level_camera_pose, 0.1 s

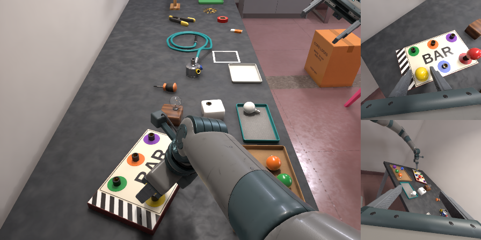R 461 350 928, -77 26 -59, -64 -41 65, 128. L -70 538 419, -40 87 30, 60 0 80, 62. Camera 603, -1 63 78, 100 1 0
R615587482423526441436459565128 L482635355460587530560500580062

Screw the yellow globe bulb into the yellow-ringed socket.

L482634355459587529558500582062
